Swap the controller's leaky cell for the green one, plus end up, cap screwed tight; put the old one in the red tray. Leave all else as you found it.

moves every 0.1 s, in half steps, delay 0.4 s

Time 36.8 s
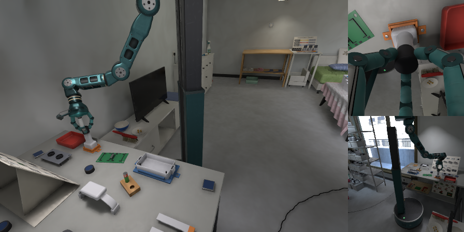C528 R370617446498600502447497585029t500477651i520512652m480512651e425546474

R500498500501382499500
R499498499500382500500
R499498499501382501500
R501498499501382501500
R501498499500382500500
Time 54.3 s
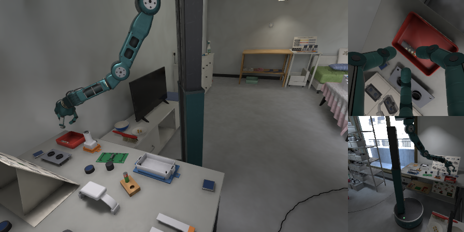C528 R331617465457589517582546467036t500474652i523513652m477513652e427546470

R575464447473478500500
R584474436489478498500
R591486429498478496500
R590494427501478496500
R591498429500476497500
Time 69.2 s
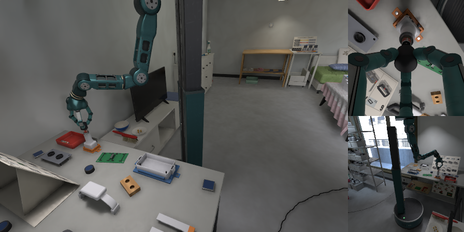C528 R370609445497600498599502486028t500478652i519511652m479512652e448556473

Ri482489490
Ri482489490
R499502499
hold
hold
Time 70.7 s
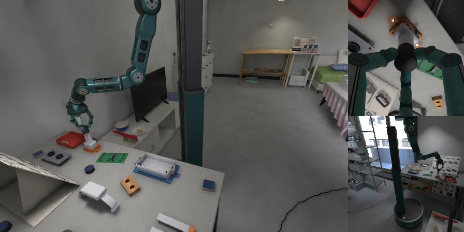C528 R370615446500600500599500483029t500478652i519511652m479512652e446555473

R501502499501618499500t500515493i482488490m518489491
R500502497500618497500i482488490
R500502497500618497500i482488490m517490491
R500502497500618497500
R499502499500618497500
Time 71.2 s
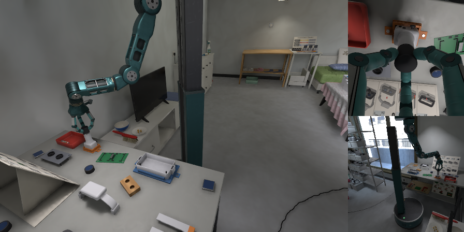C528 R370616446499600499559500419029t500478652i519511652m479512652e437550466

R499502499499618499500
R500502500497620500500
R499502499496618502500
R499502499497618500500
R499502499497620500500
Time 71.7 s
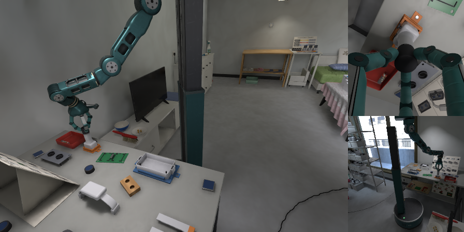C528 R370616446499600500457499410029t500478652i519511652m479512651e418536458

R499502499497620500500
R499502499497618500500
R497502500497618500500
R497502500497618500500
R497502500499620501500
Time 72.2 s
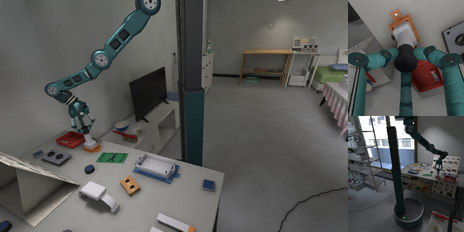C528 R370616446498600501400498497029t500478652i519511652m479512651e410531464

R499502501497620503500
R499502501497620503500t500514494i482488490
R499502501499618501500i482488490
R500502500500614503500i482488490
R500500500500596503500i482488490
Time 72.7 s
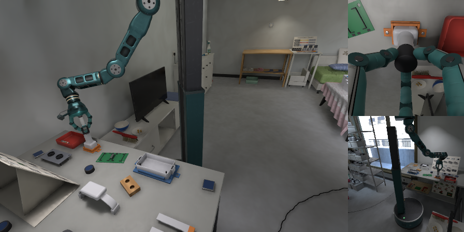C528 R369616446500600503449497586029t500478652i519511652m479512651e423544474

R500500500497572503500i482488490
R499500499499542501500i482488490
Ri482488490
R499500499501502501500t500510496i488491494m512493495
Ri488491494
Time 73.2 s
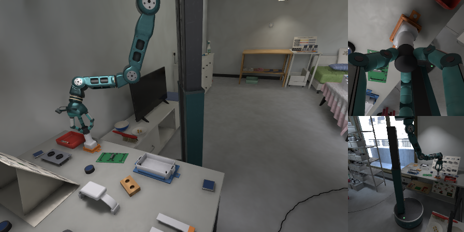C528 R369616446502600502547497588029t500478652i519511652m479512651e440554477

Ri488491494
Rt500507497i491493496m509494496
R500502500t500503499i497498499m503498499
R503502500501500499500t500499500i501500500m499500500
Rt500499500
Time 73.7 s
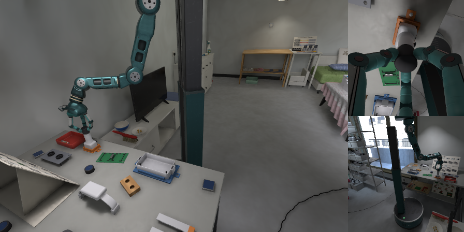C528 R369616446501600501563498578029t500478652i519511652m479512652e443554477

R501502499500494500500t500498500i501501500m499501500
R501502499500472500500t500498500i502501500m498501500
R500500500500448500500t500495500i505503500m496502500
R500500500500420500500i505503499
R500500500500398500500m499501500
R497500500500388500500i501501500
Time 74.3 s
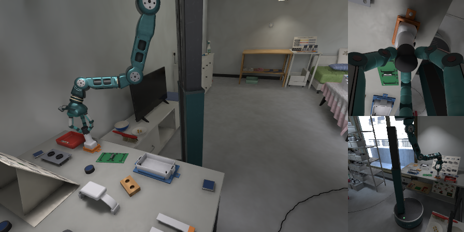C528 R370616446501600502559498580034t500475652i521512653m477513652e443554477

R497500500499388499500t500499500
R499498499500388497500
R500498500501386499500
R500498500500386500500
R500500500500388500500
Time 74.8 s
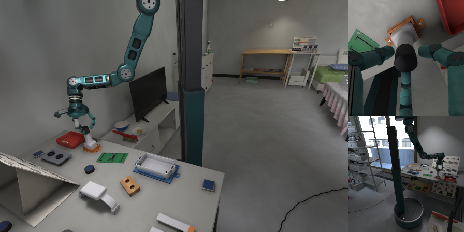C528 R370616446499600503481497598043t500470652i526515652m474515652e432550476

R499500499501388499500
R500500500501388499500
R501498499500386500500
R501498499500386500500
R500498500500388500500
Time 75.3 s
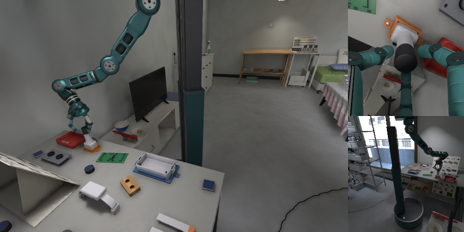C528 R370617446497600501406497533043t500470652i526515653m474515652e416538470

R500500500501386501500
R501502499501386501500
R501500499501388501500
R500500500501388501500
R500502500500388500500
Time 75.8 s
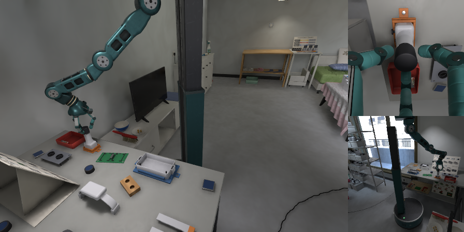C528 R370616446498600497424497436043t500470652i526515653m474515652e412531461

R501502499500386500500
R500500500499386501500
R500500500499386501500
R501500501500390503500
R501500501500408503500
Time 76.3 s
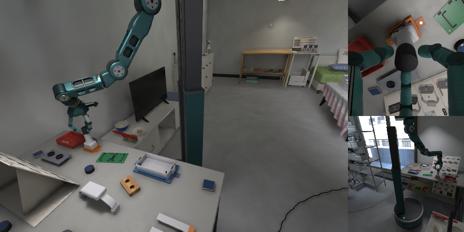C528 R369616446502600497517497401043t500470652i526515653m474515652e426543461

R500500500499432501500
R500502500499462501500
R500502500
hold
hold
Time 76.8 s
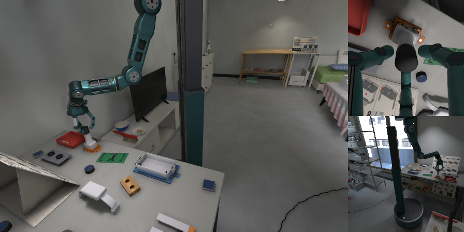C528 R370616446503600499589497455043t500470652i526515653m474515652e441553469

hold
hold
R501500501
R501498501
hold
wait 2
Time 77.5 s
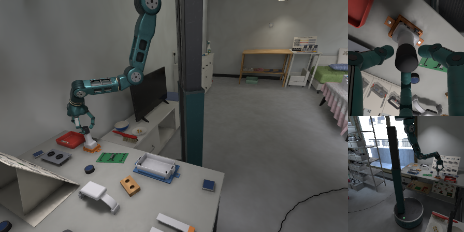C528 R370616446502600499594498465043t500470652i526515653m474515652e443554471

Rt500504500i496497500m503498500
R501502499
Rt500504500i495497500m503498500
R500500500501504499500t500504500i495497500m503498500
R500500500499526499500t500504500i495497500m503498500
R500500500499550499500t500499500i500500499m501500500
R500502500500578500500t500507497i490494495m508495496
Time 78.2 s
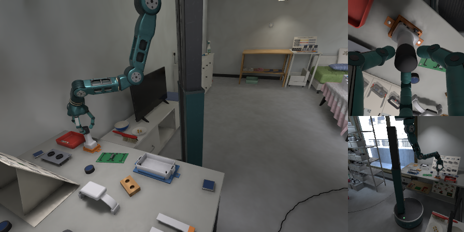C528 R370616446502600499594498465038t500473652i523514653m476514652e443554471

R500502500501598499500t500514494i481489490m517490492
R500500500501606499500t500520491i476486486m523486487
R500500500501608499500
R500500500500608500500i478487487
R499500501500608500500
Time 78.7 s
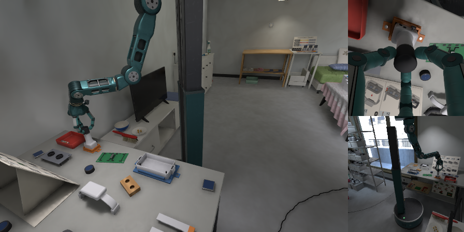C528 R370617446502600498576497435032t500475652i520512652m478512652e439552468

R499500501501608499500
R500500500501608499500
R500500500501608499500
R499500501499608499500
R500500503499610499500
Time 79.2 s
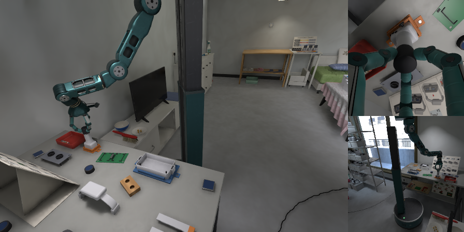C528 R370617446499600497488497401029t500476652i519511652m480512651e425542460

R501500501500610500500
R501500501500608500500
R501502501499608499500
R500502500497608500500
R500502500499608501500
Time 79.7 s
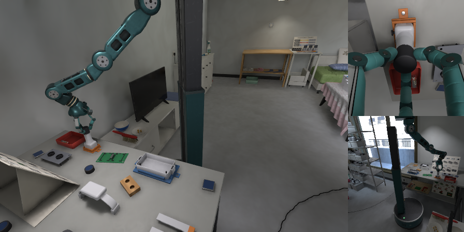C528 R370617446498600499410497456029t500476652i519511652m479512651e411530461

R501502501500608500500
R501502501500608500500
R500502500499608501500i479487488m522486488
R500502500500610503500m522486487
R500502500500610503500m521486487
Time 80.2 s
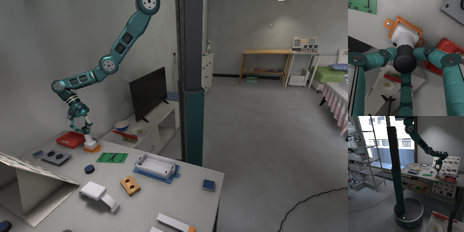C528 R370617446498600502414497551029t500476652i519511652m480512651e417539470

R500502500500606503500m521486487
R500502500499588501500m521486487
R500502500500566503500m521486487
R500502500500538503500m521486487
Ri479487488m521486487
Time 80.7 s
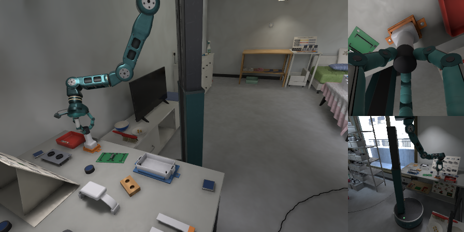C528 R370617446501600503497497600029t500476652i519511652m480512651e433550476

Ri479487488m521485487
Ri479487488m521485487
Rt500514494i484490492m516489492
Rt500505498i494496498m506496498
Rt500499500i501500500m499500500
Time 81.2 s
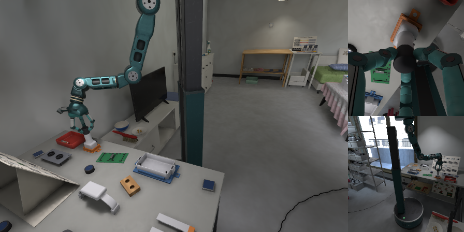C528 R370617446502600501546498589029t500476652i519511651m480512651e441554477

R500502500501498499500t500499500
R500502500501494499500t500498500i501501500m499501500
R499502499500474500500t500498500i501501500m498501500
R499500499500450500500t500497500i502501500m497502500
R500500500501424501500m499501500
R499500501500404500500t500499500i501501499
R499498501499394499500t500501500
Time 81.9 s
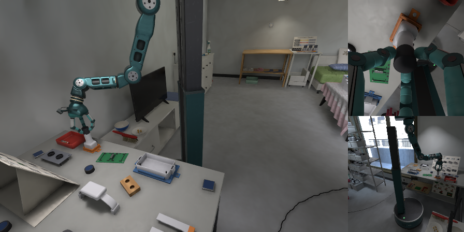C528 R370617446502600502544497590034t500473652i521512652m478513652e440554477

R499498499499392499500
R499498499500392500500
R499498499500390500500t500499500i502501501m499501500
R500498500500392500500
R500498500501392499500i502501501
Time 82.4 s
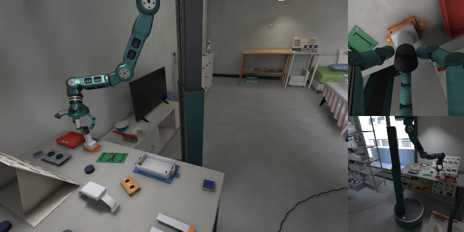C528 R370617446499600503474497596039t500471652i523513652m476514652e429548476

R500498500501392499500t500499500m499501500
R501498499500392500500i501501500
R501498499500392500500m499501501
R501498499500392500500
R499498499500392500500
